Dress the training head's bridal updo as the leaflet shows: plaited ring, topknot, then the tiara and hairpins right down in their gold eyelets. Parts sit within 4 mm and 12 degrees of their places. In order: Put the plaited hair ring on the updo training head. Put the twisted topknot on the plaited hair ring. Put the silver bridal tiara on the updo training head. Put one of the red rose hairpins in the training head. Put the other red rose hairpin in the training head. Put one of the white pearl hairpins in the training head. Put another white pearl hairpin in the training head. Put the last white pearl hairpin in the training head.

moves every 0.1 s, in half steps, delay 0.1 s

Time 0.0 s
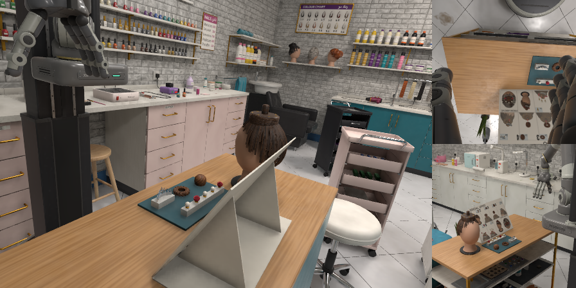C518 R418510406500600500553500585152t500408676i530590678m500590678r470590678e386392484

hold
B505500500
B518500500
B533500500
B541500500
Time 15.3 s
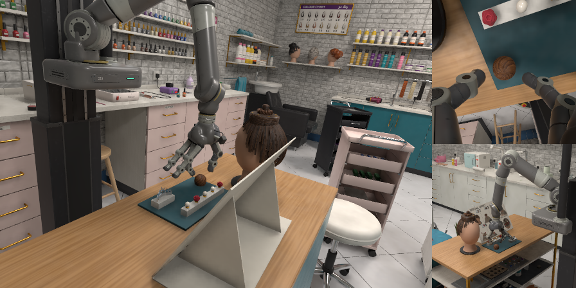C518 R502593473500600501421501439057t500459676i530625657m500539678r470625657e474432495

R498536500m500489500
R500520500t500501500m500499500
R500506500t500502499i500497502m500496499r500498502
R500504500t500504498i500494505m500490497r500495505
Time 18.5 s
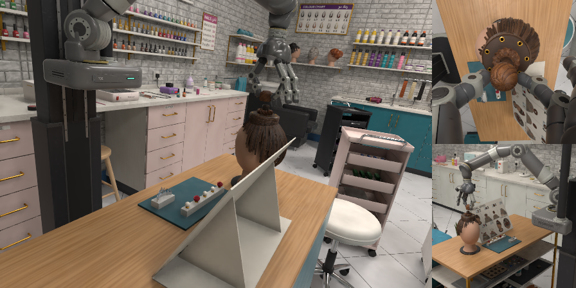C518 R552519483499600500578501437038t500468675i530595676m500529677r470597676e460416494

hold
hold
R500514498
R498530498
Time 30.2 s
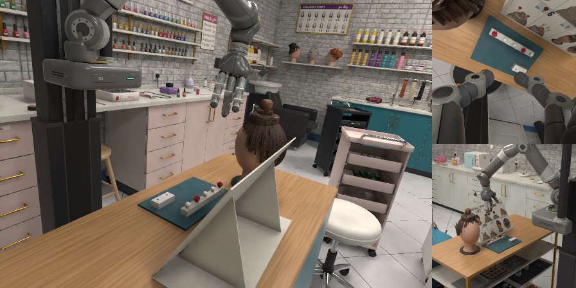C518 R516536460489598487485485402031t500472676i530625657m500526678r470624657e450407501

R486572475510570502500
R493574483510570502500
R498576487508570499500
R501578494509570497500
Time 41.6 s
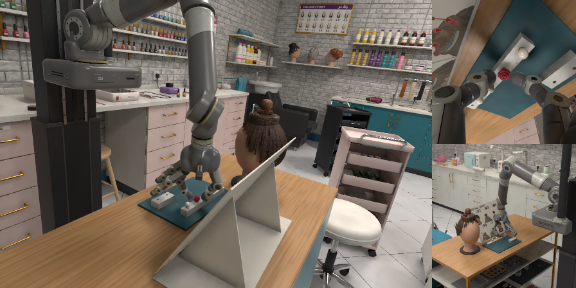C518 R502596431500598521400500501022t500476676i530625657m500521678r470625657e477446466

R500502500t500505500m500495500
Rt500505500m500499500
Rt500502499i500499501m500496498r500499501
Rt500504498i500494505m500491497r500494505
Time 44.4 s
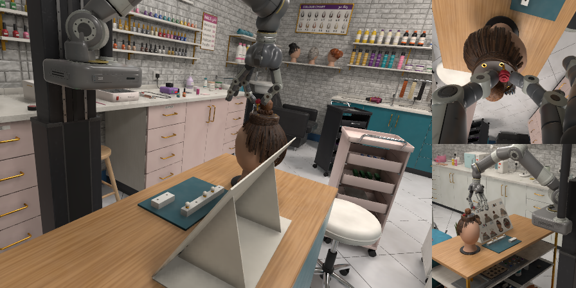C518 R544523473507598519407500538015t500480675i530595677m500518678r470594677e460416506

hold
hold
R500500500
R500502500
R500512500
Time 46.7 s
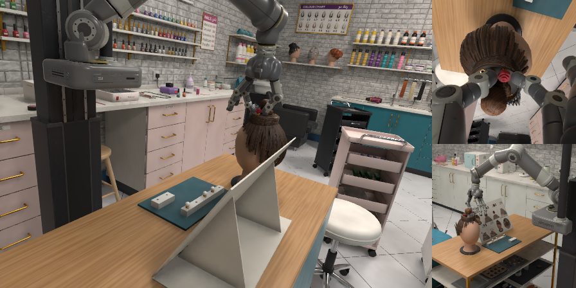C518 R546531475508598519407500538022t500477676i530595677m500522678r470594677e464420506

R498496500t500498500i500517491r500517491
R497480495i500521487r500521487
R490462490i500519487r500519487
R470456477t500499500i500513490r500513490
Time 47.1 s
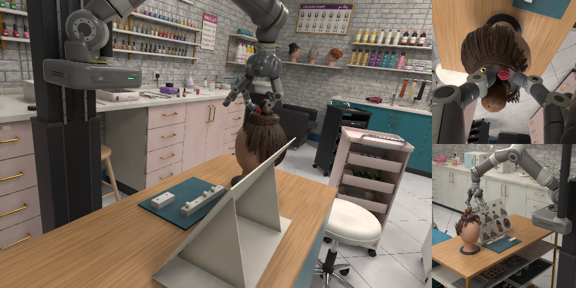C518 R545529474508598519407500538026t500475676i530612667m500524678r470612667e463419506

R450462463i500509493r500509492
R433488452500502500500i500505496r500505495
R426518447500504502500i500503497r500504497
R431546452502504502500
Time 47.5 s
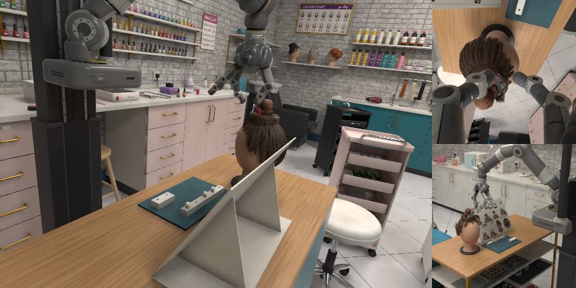C518 R533524465509598519408501539026t500474676i530624658m500524678r470623658e456412504

R442564458502504500500i500501499
R451578463500506500500
R458586471500506502500i500503497
R468592476500506502500i500503497
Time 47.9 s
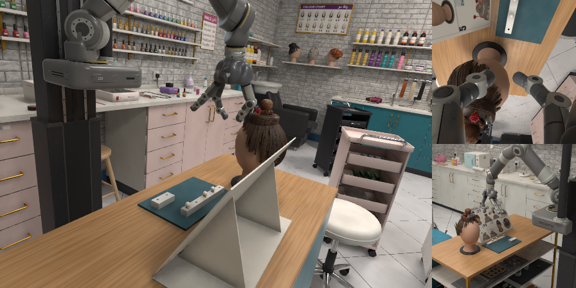C518 R521539456509598520409500543027t500474676i530622659m500524678r470625657e456412499

R473594479498506500500i500503497
R479596482498506500500i500505496
R482596487498506500500
R486600489500506500500i500503497
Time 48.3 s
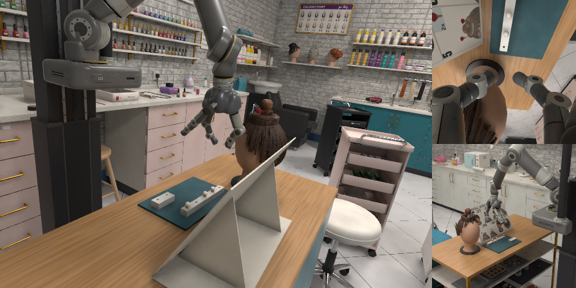C518 R515560452509598519411499546027t500474676i530623658m500524678r470625657e465420494

R490598490500506498500
R493592493498504498500
R497582495498504500500
R500562500
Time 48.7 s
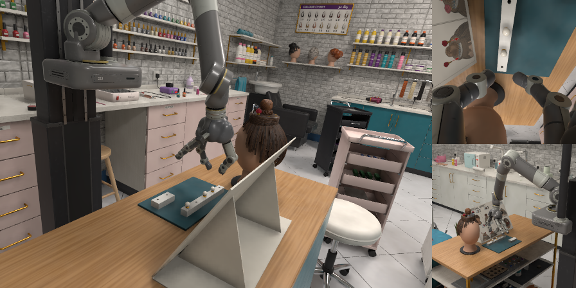C518 R513581450510598519413499549027t500474676i530625656m500524678r470625657e474433488

R500542500
R500520500
R500504500
hold
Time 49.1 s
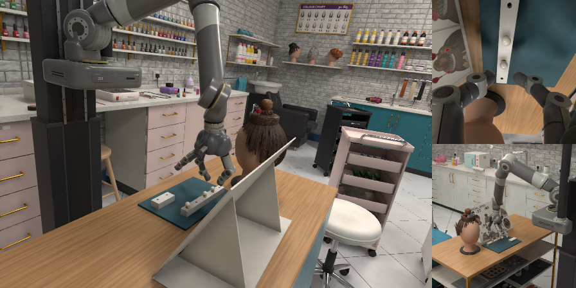C518 R513589450510598518414499550027t500474676i530625656m500524678r470625657e478440486

hold
R500516500
R500534498t500504500m500495500
R500538498t500505500m500494500
R500528498
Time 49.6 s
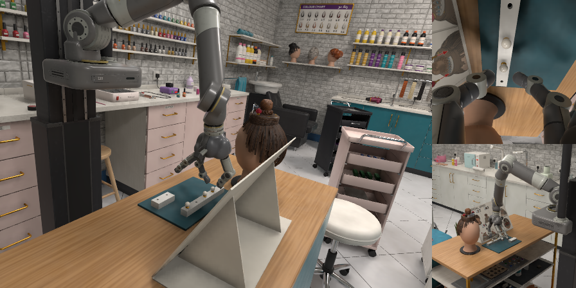C518 R513593450510598518413499550026t500474676i530625656m500523678r470625657e479442485

R498516500t500505500m500494500
R500506500t500505500m500494500
Rt500505500m500494500
Rt500501500m500498499
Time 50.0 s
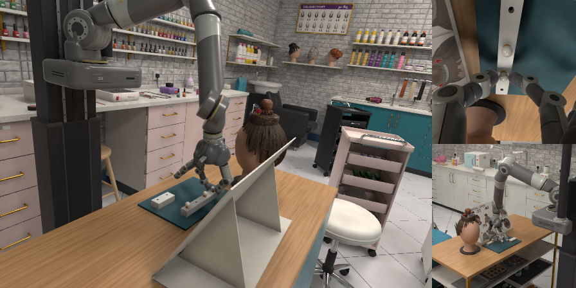C518 R513597450510598518414500550013t500480676i530625656m500516679r470625657e481445483

Rt500502499i500498502m500494497r500499501
Rt500505497i500493506m500490495r500496504
R500498502t500507497m500487495r500491507
R500482502i500493506m500489496r500491508
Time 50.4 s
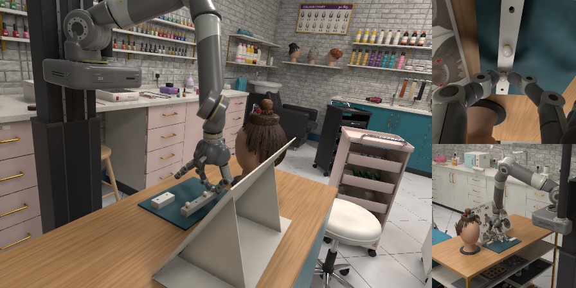C518 R513597450510598518414500550011t500481676i530623658m500515678r470624658e481445483

R500464498t500507497i500492506r500492506
R502446490500498498500i500492506r500492506
R501436480500494500500i500492506r500492505
R505422470500486500500i500492505r500492505
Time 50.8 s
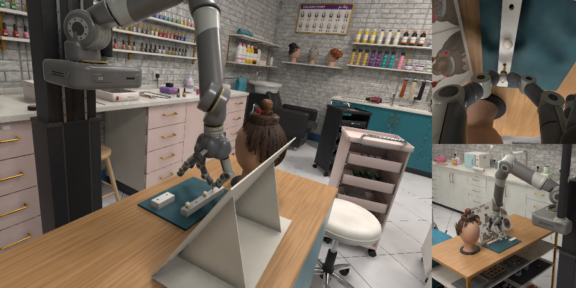C518 R514590449511598518413500550010t500481675i530614666m500514678r470614666e478440485

R512410466500478500500i500492505r500492505
R518406469502474502500i500493504r500492505
R523404473502472502500i500493504r500493504
R529406483500468500500
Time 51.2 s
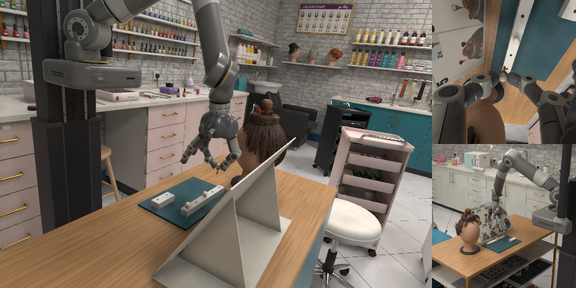C518 R516571443508598519407500537010t500481675i530605672m500514678r470604672e472430485

R536406492500466500500i500495502
R542410505500466502500r500498501
R548414514500466502500i500497501r500498501
R554420527502466500500t500508497i500496502r500498501
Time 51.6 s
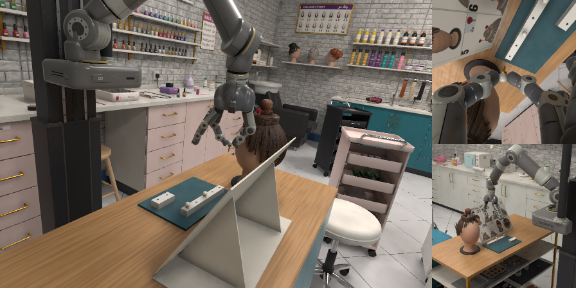C518 R523550441503598520401500513010t500481675i530598675m500514678r470599675e467424486

R558424540502466500500
R560434551500466500500
R563442557500468500500
R564452566502470500500
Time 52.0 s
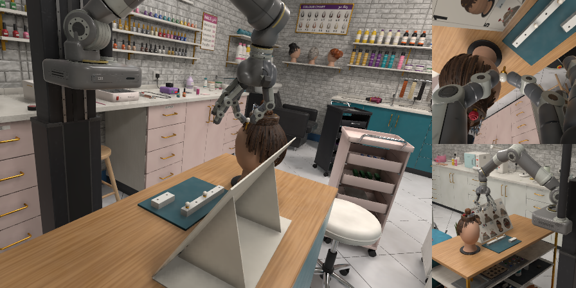C518 R535533449498598520401500487010t500481675i530595676m500514678r470598675e466422488

R561460569502474500500
R557472569500480500500
R551482568500486500500
R538494551
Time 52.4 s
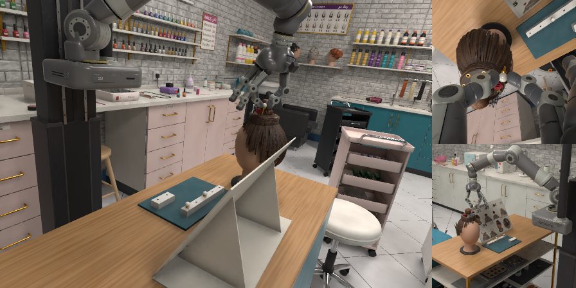C518 R548524463493598519405500468010t500481675i530595677m500514678r470598675e469425492

R525502533
R511504516
hold
hold
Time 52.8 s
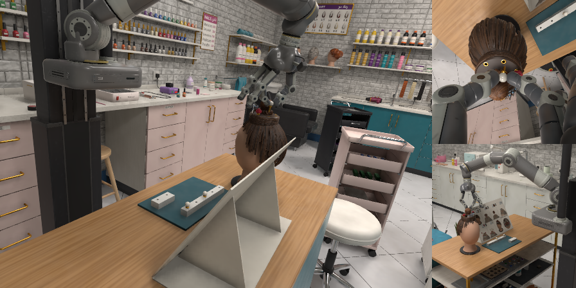C518 R555524472492598519406500465010t500481675i530595677m500514678r470598675e472429495

hold
R498510498503500494500
R497520495504500490500
R497520495503500492500
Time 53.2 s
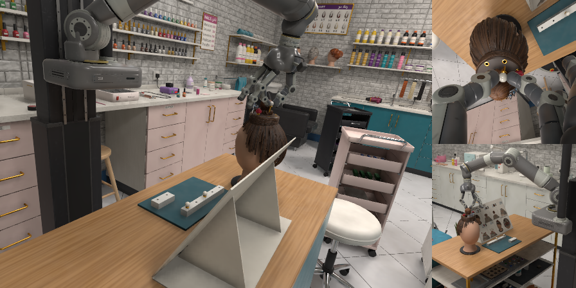C518 R555524472494598520406502465010t500481675i530594677m500514678r470598675e471428495

R500520498
R500524500
R500526500
R498516500
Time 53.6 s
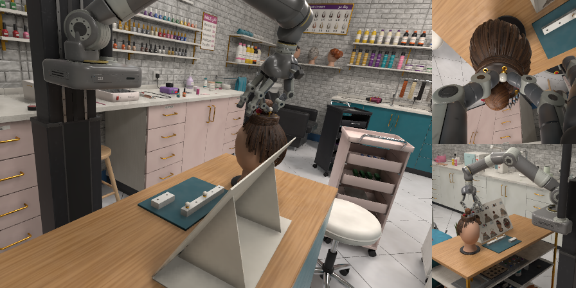C518 R554529471497598522406505465010t500481675i530594677m500514678r470598675e471428494

hold
hold
R500500500t500506498m500493498r500499500
Rt500502499m500498499
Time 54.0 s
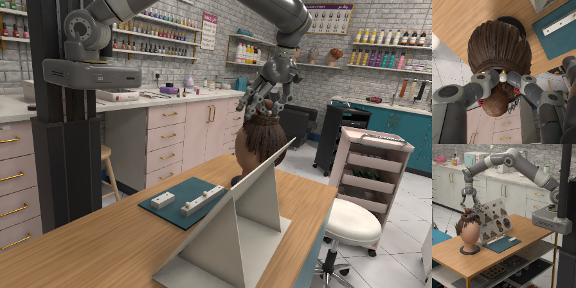C518 R554532471497598522406505465010t500481675i530594677m500514678r470598675e472429494

R500502500t500499500m500501500r500501500
Rt500498500m500502500r500501500
Rt500497500m500503500
hold
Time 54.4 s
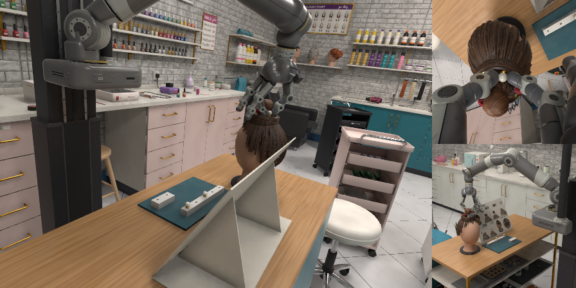C518 R554532471497598522406505465012t500479676i530594677m500515677r470598675e472429494

Rt500498500
Rt500499500m500503501
Rt500501500
Rm500503501
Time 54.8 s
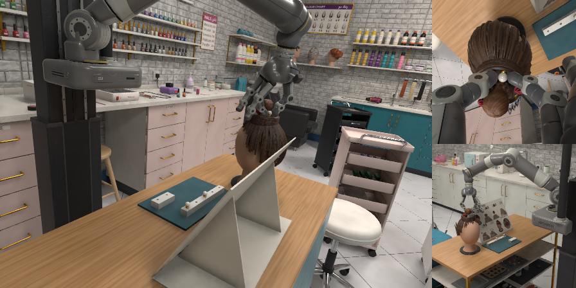C518 R554532471497598521406505465016t500477676i530594677m500516677r470598675e472429494

hold
Rm500504501
R500496500
R501480496
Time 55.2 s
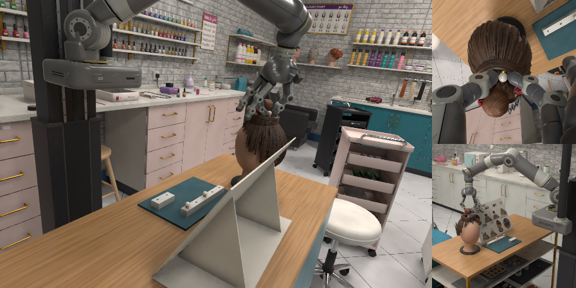C518 R554532471497598521406505465015t500478675i530594677m500517677r470598675e472429494

R498462487t500496500i500507497m500506500r500506497
R481454468i500517491m500504500r500514491
R460460451i500523486r500519487
R441482439500502500500i500520487r500518487
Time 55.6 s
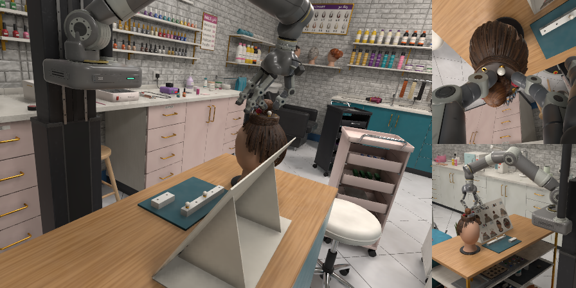C518 R553525468498598521406505465023t500476676i530601674m500522678r470603673e470426493

R432510436500506500500t500499500i500512491m500501500r500514489
R431536440500514502500t500499500i500508493r500509493
R434552446500524502500i500505495
R439564455499530504500i500504496r500503498
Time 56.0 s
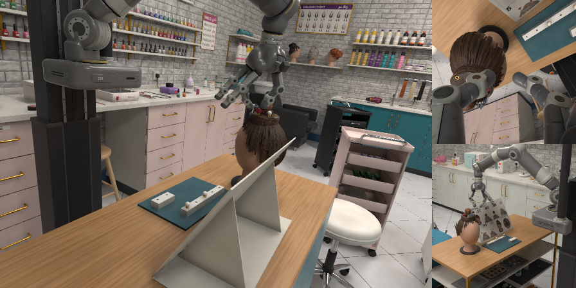C518 R539526455499598521405505471026t500474676i530620661m500524678r470622659e464419489

R443568464499534504500
R448574471500536502500
R453574476500534502500
R457574480500534502500i500501500
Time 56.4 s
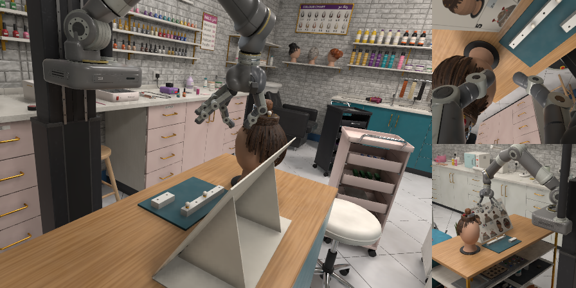C518 R526541446503598522400504495027t500474676i530624657m500524678r470625657e464419487

R460578483497534504500
R462580485497534504500
R463584490500534502500
R463588492500532500500
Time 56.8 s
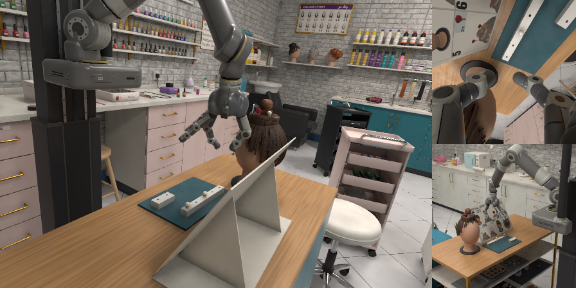C518 R518559442506598520402501521027t500474676i530625657m500524678r470625657e468424485

R465592492500530500500
R468590497500524502500
R474582498500516502500
R482562499500508500500
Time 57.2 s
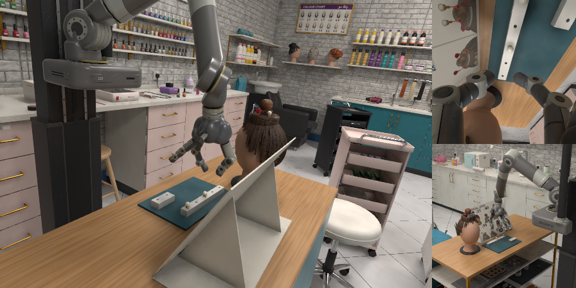C518 R510579441509598519410500543027t500474676i530625657m500524678r470625657e474434481

R490540500
R496520501
hold
hold
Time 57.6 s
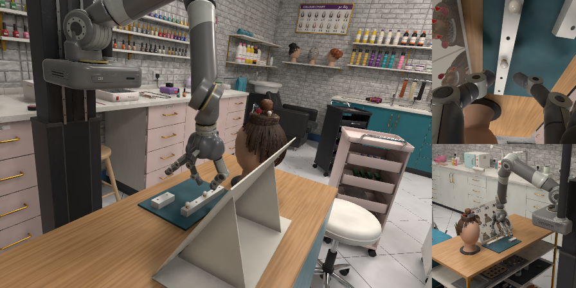C518 R508589441509598519411500546027t500474676i530625657m500524678r470625657e477439477

hold
R498516498
R498532498t500504500m500496500
R498536500m500495500
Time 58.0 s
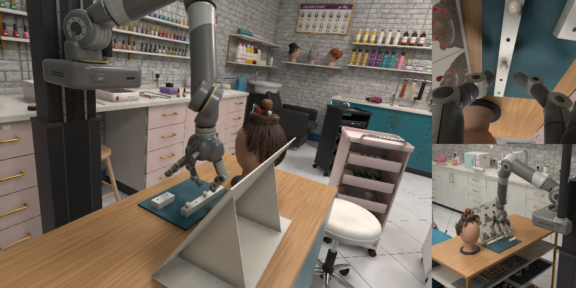C518 R507591441509598519411500546027t500474676i530625657m500524678r470625657e477440477

R500528500t500504500
R500516502t500504500m500495500
R502506500t500504500m500495500
Rt500504500m500495500
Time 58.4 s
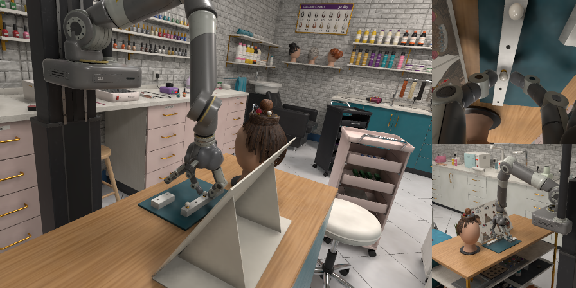C518 R507596441509598519411500546017t500479676i530625657m500518678r470625657e479445475

Rt500504500m500495500
Rt500501500m500499500
Rt500502499i500499501m500496498
R498498500t500504498i500496503m500491496r500496503
